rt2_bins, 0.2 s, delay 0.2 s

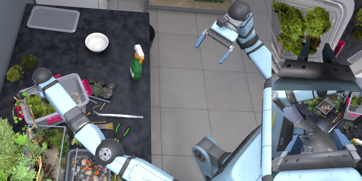R 445 -82 488, -9 80 -60, 99 13 2, 94. L 889 395 148, 20 3 -98, 93 -32 18, 40. Camera 240 594 1268, 30 -40 -87, -69 -71 9

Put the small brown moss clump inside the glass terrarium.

0 128 128 128 128 128 128 0 128 129 124 128 128 128 148
